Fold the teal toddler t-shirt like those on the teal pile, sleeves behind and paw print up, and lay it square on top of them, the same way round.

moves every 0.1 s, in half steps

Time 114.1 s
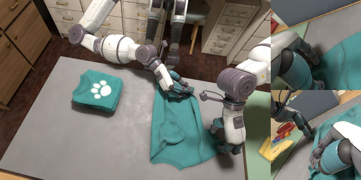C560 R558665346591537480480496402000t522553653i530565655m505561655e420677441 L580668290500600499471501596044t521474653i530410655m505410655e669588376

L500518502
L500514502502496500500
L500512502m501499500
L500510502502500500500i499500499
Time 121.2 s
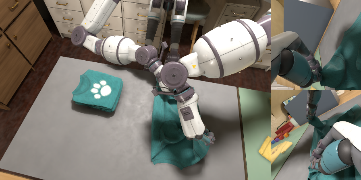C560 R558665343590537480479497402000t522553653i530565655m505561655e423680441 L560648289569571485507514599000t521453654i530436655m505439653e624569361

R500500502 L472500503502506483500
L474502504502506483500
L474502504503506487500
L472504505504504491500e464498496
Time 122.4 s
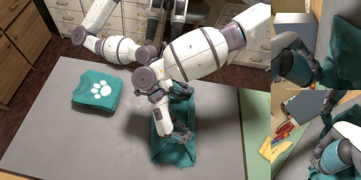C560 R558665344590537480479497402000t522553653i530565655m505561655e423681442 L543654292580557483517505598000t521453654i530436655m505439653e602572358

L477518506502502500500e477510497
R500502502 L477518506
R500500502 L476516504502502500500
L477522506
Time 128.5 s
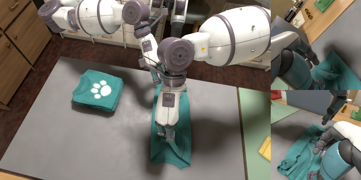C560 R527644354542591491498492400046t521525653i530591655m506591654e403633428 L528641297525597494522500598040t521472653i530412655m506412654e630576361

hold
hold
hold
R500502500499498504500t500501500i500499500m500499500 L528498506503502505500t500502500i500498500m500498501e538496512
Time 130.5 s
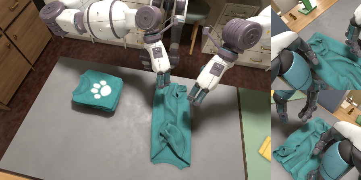C560 R528652353515599497511495401044t521526653i530590655m506590654e410628417 L559647332492600502548502588044t521474653i530410655m506409654e685590390

R505512497499498506500 L503522540500506502500
R506514499501498506500 L499522537500506500500
R504514499501498506500 L492524537502506500500
R503514497501498504500 L488526536502504500500e502504500
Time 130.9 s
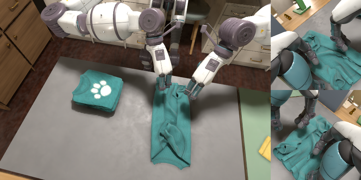C560 R529655352511599497513496401044t521526653i530590655m506590654e412628415 L558652340492600502552502586044t521474653i530410655m506409654e688593392

R503514497501498504500 L485528532e497504495
R506514499503500503500 L480526529500502500500e491506490
R506512499501500504500 L477526526e486510485
R504508499500500502500 L485516516e487504489
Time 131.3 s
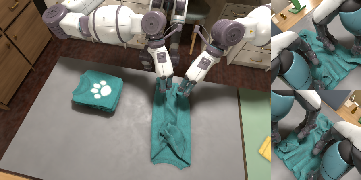C560 R530658352509600499513497401044t521526653i530590655m506590654e413629413 L554657345492600502553503585044t521474653i530410655m506409654e686594390

hold
hold
L500502502
hold
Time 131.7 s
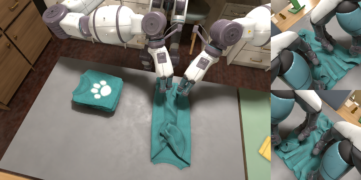C560 R530658352508600499513498401044t521526653i530590655m506590654e414629413 L554658346492600502553502585044t521474653i530410655m506409654e686594390

hold
hold
R498500500
hold
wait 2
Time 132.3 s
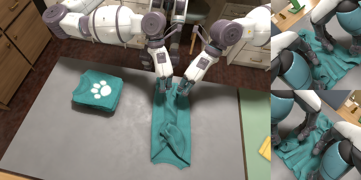C560 R530658352509600499513498401044t521526653i530590655m506590654e413629413 L554658346492600502553502585044t521474653i530410655m506409654e686594390

R500504500 L500506498
R501514498 L500514498
R501522498 L500522498
R503524495 L498524499500502500500
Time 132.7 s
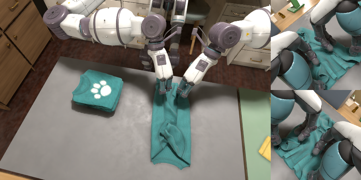C560 R530661351509600499513498401044t521526653i530590655m506590654e414631414 L554661346492600502553502585044t521474653i530410655m506409654e686596389

R503524495 L498524499
R501526498 L500524498
R501526498 L500524498
R501524498 L497524497
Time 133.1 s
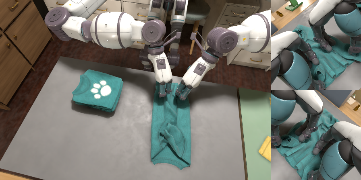C560 R531667351508600499513498401044t521526653i530590655m506590654e414633414 L553666346492600502553502585044t521474653i530410655m506409654e685598389

R501518498 L498522499
R501512498 L500516500
R500510498 L500508500
R500508498m500501501 L500508500
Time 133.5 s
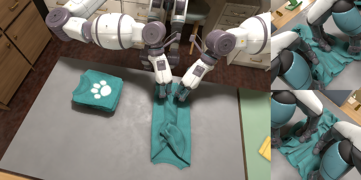C560 R531668350508600499513498401045t521525653i530590655m506590654e414634414 L553669345492600502553503585044t521474653i530410655m506410654e685600388

hold
Rt501501500 Lm500500501
hold
R500506500 L500508500
Rm500502501
R500508498m500502500 Lm501500502
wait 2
Rt501504500i500497500m500496500 Lt500496500i500504500m500503500
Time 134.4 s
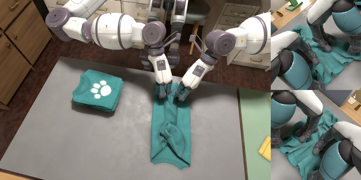C560 R531668350508600499514498401045t521525653i530590655m506590654e414634414 L553668345492600501553504585044t521474653i530410655m506411655e685600388

R500506498501500498500t501505500i500495500 L500508500502500500500t500494500i500505500m500505500
Rm500496500 Li500505500
R500508498t500505500i500495500m500496500 Lt500495500i500505500m500505500
Rt500505500i500495500m500496500 L500508502t500495500i500505500m500504500
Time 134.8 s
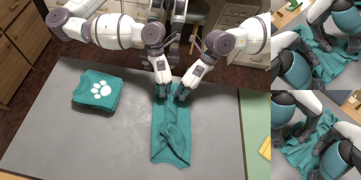C560 R531668350509600500514498401036t521529653i530585655m506586654e414635415 L553669345491600501553504584033t522468653i530416655m506415654e685600388

Ri500495500m500496500 Li500505500m500504501
Rt500505500i500495500m500496501 Lt500496500i500506500m500504501
Rt500505500i500495500m500496501 Lt500495500i500506500m500504501
Rt500506500i500495500m500496500 Lt500495500i500506500m499498500
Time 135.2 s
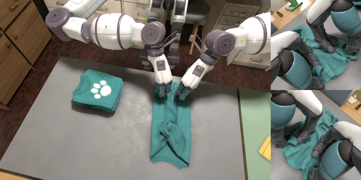C560 R531668350509600500514498401027t521533654i530579655m506581655e414635415 L553668345491600501553504584023t522464654i530422655m506420654e685600388

Rt500506500i500495500m500495500 Lt500495500i500506500
R500506500t500506500i500495500m500495500 Lt500495500i500506500
Rt500506500i500494500m500495500 L502508500t500494499i500507499m500498501
R500508498t500507500i500494500m500495500 Lt500494499i500508499m500498501
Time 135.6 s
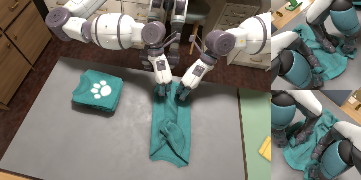C560 R531668350509600499514498401015t522539654i530573655m506576655e414635415 L553669345492600501553504584015t522459654i530428655m506418653e685600388

Rt500507500i500494500m500495500 Lt500494499i500507499
Rt500507499i500494499m500495500 Li500506500
Rt500508499i500493499m500495500 Li500507499
Rt500508499i500494499m500495500 L500510500t500495500i500502499
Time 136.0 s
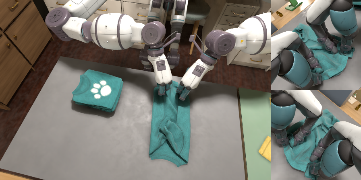C560 R531668350509600499514498401005t522544654i530567655m506570655e414635415 L553669345491600501553504584011t522456653i530433656m506418653e685600388

Rt500502499i500494499m500495500 Lt500499499i500505498
Rm500494500 L502508500t501486496i499512496m500502500
Rt500511497i499494498m500497498 Lt503474490i499521492m500507499
Rt502525492i499487494m501494496 Lt504466485i498526488m500509497
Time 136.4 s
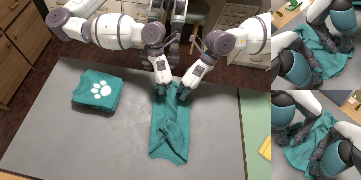C560 R531667350509600499514498401002t522543654i530564655m506566655e414635415 L553669345491600501553504585006t521454653i531435655m506421653e685600388

Rt504536486i498480490m501491494 L500508500m500508498
Rt504538484i498477489m501489495 Lt504468486i496525489
hold
L500508500500500500500t505468486
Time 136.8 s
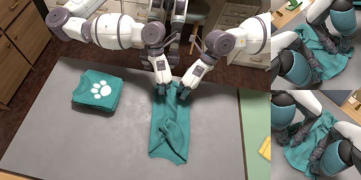C560 R531668350509600499514498401000t522546654i531565655m506567654e414635415 L553669345491600501553503585003t520453653i531435656m506425652e685600388

Lt505467486i497526488m501505498
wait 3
Lt505467485i496526488m500506498
hold
hold
R499496502504500501500 L502496501502500500500
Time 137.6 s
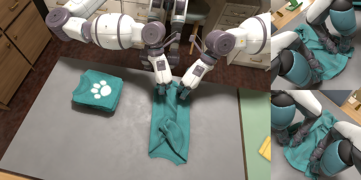C560 R531668350509600499514498401000t521546654i531565655m506567654e414635415 L553669345491600501553504585002t520452653i531435656m506425652e685600389

R499484504 L505482505504500499500i497527488
R499476504504502501500 L505474505504500499500
R501472504504502499500 L505472503504500499500t506466485
R501474504504500499500 L502472501504500499500
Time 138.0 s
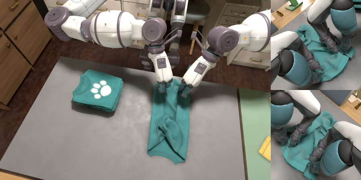C560 R531663351509600502513501401000t521546654i531565655m506567655e415632413 L554664346492600503553502585002t519453653i530436655m506426652e686598390

R500474500 L502472500506500499500
R499472496504500499500 L503472495506500499500
R499472494504500499500 L502472493506500499500e493478498
R498472492506500499500 L502472489508500498500
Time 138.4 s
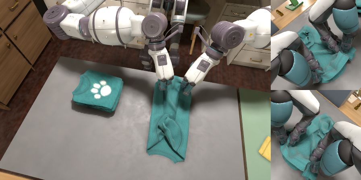C560 R531658351510599505513503401000t521546654i531565655m506567654e415629412 L555658346492599507553498585002t519453653i530436655m506426652e686595390

R499472488506500499500 L499470486508500498500
R498470484506500499500 L498470484506500499500
R498472484 L500472484506500499500
R498476482504500499500 L500474482506500499500
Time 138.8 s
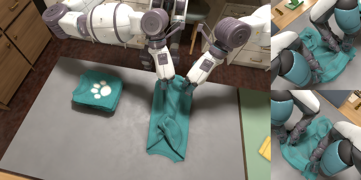C560 R531652349511599508513507401000t521546654i531565655m506567654e416625410 L554653343493599511553494585002t519453653i530436655m506426652e684592388

R497476478506500499500 L499476478506500499500
R494478475506500499500 L496478474506500499500
R493478471506500499500 L497478472506500499500e485482487
R494480468506500499500 L494480468506500499500
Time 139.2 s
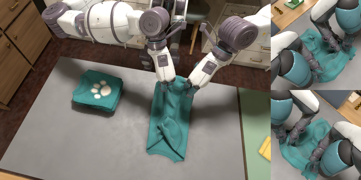C560 R529647343511599513513511402000t521546654i531565655m506567654e418623408 L554647338494598517553489584002t519453653i530436655m506426652e682589386

R495480470506500499500 L494482468506500499500
R495490481 L497490480
R498496492
hold
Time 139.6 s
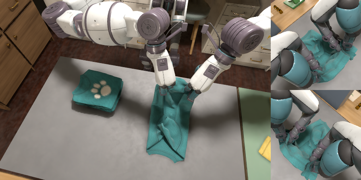C560 R529644339512598516513514402000t521546654i531565655m506567654e419621406 L553645334495598519553486584002t519453653i530436655m506426652e679588384

hold
hold
hold
hold
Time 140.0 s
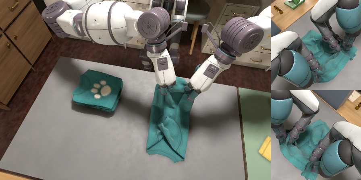C560 R529644339512598515513513402000t521546654i531565655m506567654e419621406 L553645334495598519553486584002t519453653i530436655m506426652e679588384

R496492484504502499500 L496492484504500499500
R493486471508502498500 L493484471508502498500
R489484462510502498500 L489484462508502498500
R489490462510502500500 L491488461507500496500
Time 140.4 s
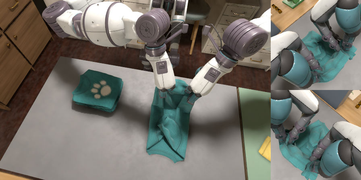C560 R528642334513597519512518402000t521546654i531565655m506567654e421619404 L552642329496597523553482583002t519453653i530436655m506426652e676587382

R491492463510502500500 L489492462510500498500e471488480
R491496463508502498500 L491494463510500498500
R489498462508502498500 L491498461508500498500
R489500462510502498500 L488500460508500498500
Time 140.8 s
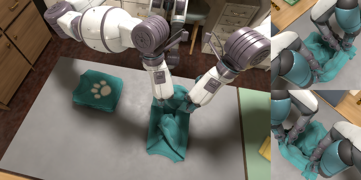C560 R525641327515595526511525404000t521546654i531565655m506567654e424618401 L550641322498595530553476581002t519453653i530436655m506426652e669586377

R491500461510502498500 L488502460510500498500
R491502461510502500500 L491502461510498498500
R489502464508500500500t505537484 L491502463508498498500
R490504467508500498500 L492504465508500498500
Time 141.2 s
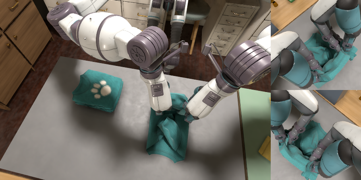C560 R524641319516593533511532406000t521546654i531565655m506566654e429617398 L548641313499593537552469580002t519453653i530436655m506426652e662586372

R490510467506502499500 L492510467508500498500e467496481
R492514467506502499500 L491514469506500499500e469500483
R493520469506502499500 L491518469506500499500e469504483
R493522471506502501500 L493524471506500499500e469514481
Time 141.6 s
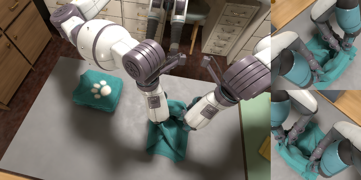C560 R522643313517591537511536407000t521546654i531565655m506566654e432617395 L546643308500591541552465578002t519453653i530436655m506426652e655587368

R493526471506502501500 L493524471506500499500e472512484
R493526471506500499500 L493524471504500499500
R491522471504500499500 L493522471504500499500
R492526475504502499500 L494528475
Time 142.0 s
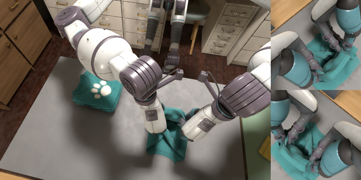C560 R520649306518589542510541409000t521546654i531565655m506566654e436618393 L545649301501589546552460576002t519453653i530436655m506426652e649590365

R493522473504502499500 L493524473504500499500
R494524475 L493524473
R494524475502500501500 L492526475504500499500
R494524477502502501500 L494524475
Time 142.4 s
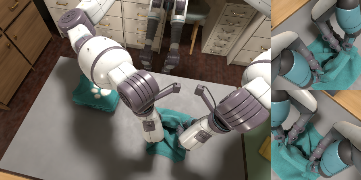C560 R519654301519587545510544411000t521546654i531565655m506566654e440619391 L543654295502587548551458575002t519453653i530436655m506426652e643593362

R494524477502502500500 L494526477501500498500
R494526477502502500500 L494528477501500498500
R494528477502500500500 L494528477502500500500
R495526479502500501500 L495526479502500500500e478508493
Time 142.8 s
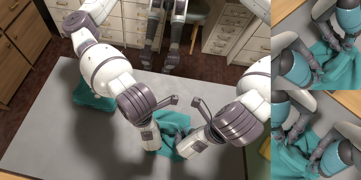C560 R518659296519586546509546411000t521546654i531565655m506566654e444621389 L542659290502587550551456574002t519453653i530436655m506426652e638597360

R497518486 L499518488
hold
hold
hold
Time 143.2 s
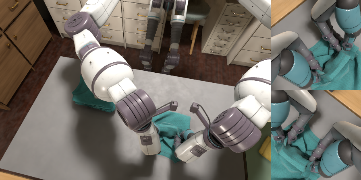C560 R517661294519586547509546412000t521546654i531565655m506566654e446621389 L542662289503586551551455574002t519453653i530436655m506426652e636597360

hold
L500502498
Rt504533486i498480491m500492495 L499502496t506469487i499523490m500504499
R499500496500500498500t502516493i499494496m500501498 L499502494500500502500t504486494i500505497m500499500
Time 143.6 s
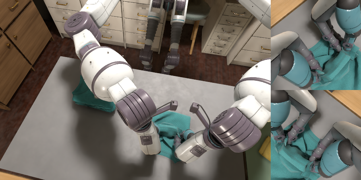C560 R517661294519586547509546412000t521546654i531565655m506566654e445621389 L542662289503586550551455574002t519453653i530436655m506426652e636597360

R499500494t501496499i500514501m500511500 L499500494t503505499i500490499m500495502
R499502494t502489500i502514500m500514501 L499502494t503512500i501485499m500493502
R499502494t501486501i501515500m500513501 L499500494t503515502i500483499m500494502
R499500494i500507499m500506500 L499500494i500489500m500497501
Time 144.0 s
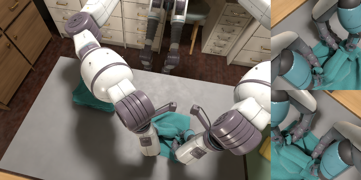C560 R517661293520586547509546412021t521538653i530579655m506580655e446621388 L542662287502586551551456574021t521462653i530421654m506420654e635598359

R499498494t500497500i500502500m500501500 L499498494t500504500i500497500
R501498494 L498500492t500499500i500501500
R501500494 L500500492t500499500i500502500
R499498494 L499498494
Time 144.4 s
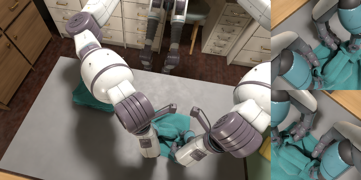C560 R517661292520586547509546412026t521535653i530581655m506581654e447621388 L541662286502586551551456574027t521465653i530418654m506419655e633598359

R497496495 L499496496
R499494496 L500494498
R500492498498500500500 L500490498498500500500
R500484500494498501500 L500484500494500501500
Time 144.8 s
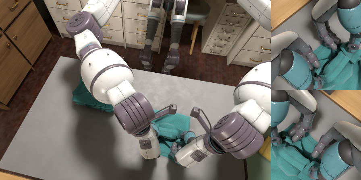C560 R517660291519586546509546411026t521535653i530581655m506581654e448620387 L541661285502586550551456574026t522465653i530419654m506419655e633598359

R500476500490498502500 L500476502490500502500
R500470502488500501500 L503472503488500503500
R501468504488498501500 L502470501486500503500
R500472502486498501500 L500472502486500503500e522478507
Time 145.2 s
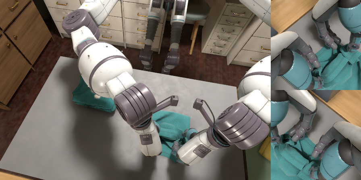C560 R517654291518590540510538408026t521535653i530581655m506581654e444618389 L541655285500590543552463577026t522465653i530419654m506419655e638595360

R501476504484498504500 L501474504486500503500
R502480510484498504500 L504478509484500504500
R504478516482498502500 L504478516482500504500
R506480525482498502500 L508478525481500505500
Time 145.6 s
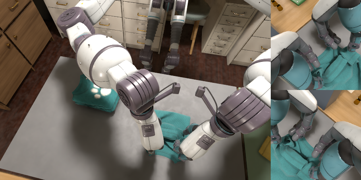C560 R517650292515594530510529405026t521535653i530581655m506581654e438617392 L542651286498594534553472580026t522465653i530419654m506419655e645591363

R507482531480498503500 L508480533481500505500
R508484535478498503500 L509482537479500505500
R509486537480498503500 L509486537481500505500
R509490537481496505500 L508492535481500505500e548488528
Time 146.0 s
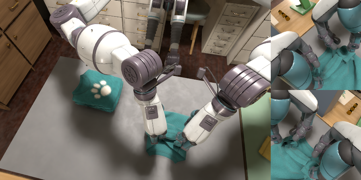C560 R519646299512598513511512401026t521535653i530581655m506581654e430618397 L543647293495598517553488584026t522465653i530419654m506419655e656590369

R508496533482498504500 L508498533482500504500
R507500531482498502500 L508500533482500504500
R507508531484498504500 L506506534484500504500
R507506529486498503500 L505504530486500503500
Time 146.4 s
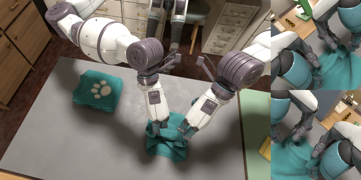C560 R520646305509600500512499401026t521535653i530581655m506581654e424619402 L545647299492600503553501585026t522465653i530419654m506419655e665589374

R507506531486498503500 L506506532486500503500
R506508532486498503500 L507508531486500503500
R507510531486498503500 L508512533486500503500
R509514531486500503500 L507514531486500503500e529508520
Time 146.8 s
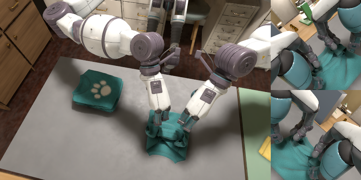C560 R521647311507599489514489402026t521535653i530581655m506581654e420622406 L546648306490599493553511584026t522465653i530419654m506419655e671591378

R506516525490500502500 L506514525490500502500
hold
hold
hold
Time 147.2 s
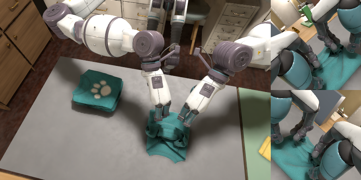C560 R522649314506599485514484402026t521535653i530581655m506581654e418624407 L547650309489599489553516583026t522465653i530419654m506419655e674592380

L500502500
hold
hold
R500506500498502499500 L502506500499498502500
R498512500497506495500 L502512500499496504500
